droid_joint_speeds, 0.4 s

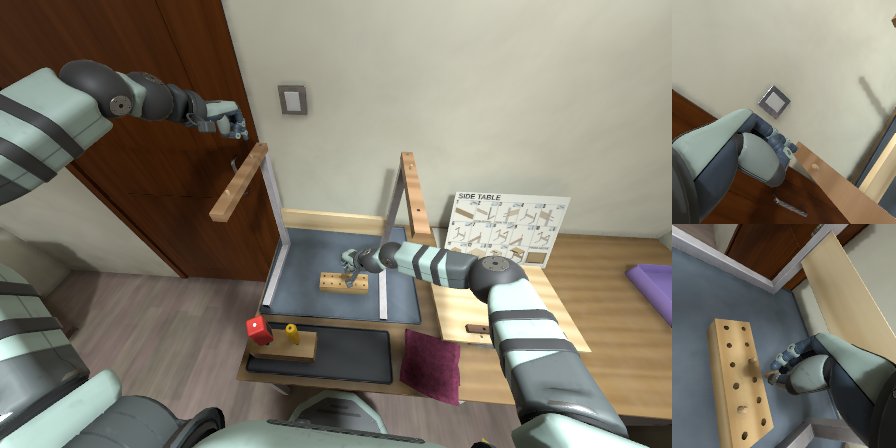R joints 78 15 67 74 26 17 -75, 558 4 106, 1 0 -100, 79 62 0, 2, tips 12 32 105, 20 46 105, 6 46 105, -8 34 53. L joints 138 49 54 79 38 -19 -62, 639 286 554, 29 -19 -94, -90 27 -34, 0, tips 18 -37 67, 14 -40 105, 5 -36 62, -8 -34 55. Torso joints 829. Base. Head 6 48. Camera 134 9 821, 67 6 -74, 10 -100 0

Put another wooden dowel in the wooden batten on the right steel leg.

[0.10, 0.20, -0.03, 0.49, 0.03, 0.27, 0.10, 1.00, 0.000, 0.000, 0.000, 0.000, 0.000, 0.000, 0.000, 0.000, 0.000, 0.000, 0.000, 0.004, 0.01, 0.00, 0.00, 0.01, 0.00, 0.00, 0.00, 1.00, 0.000, 0.000, 0.000, 0.000, 0.000, 0.000, 0.000, 0.000, 0.000, 0.000, 0.000, 0.000, 0.000, 0.000, 0.000, 0.000, 0.00, 0.00]
